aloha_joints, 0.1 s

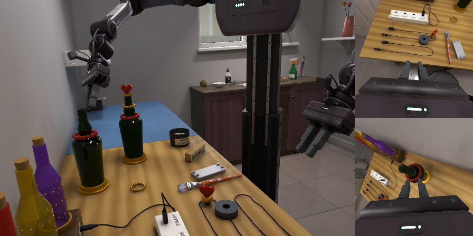R joints 66 89 -92 103 -28 -3 -60, 506 -425 262, 56 16 -81, -24 -90 -35, 21. L joints 52 72 -101 112 -8 -12 -118, 427 200 164, 46 -44 -77, -70 -72 0, 20. Torso joints 930. Base. Camera 1090 211 429, -84 -46 -27, -47 88 -6
[0.900, 1.259, -1.756, 1.948, -0.141, -0.208, -2.052, 0.18, 1.145, 1.547, -1.608, 1.795, -0.495, -0.056, -1.040, 0.19, 0.930, 0.000, 0.000, 0.000]

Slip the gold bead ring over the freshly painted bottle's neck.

[0.901, 1.257, -1.756, 1.946, -0.144, -0.208, -2.050, 0.18, 1.142, 1.411, -1.603, 1.831, -0.629, -0.287, -1.032, 0.19, 0.930, 0.000, 0.000, 0.000]
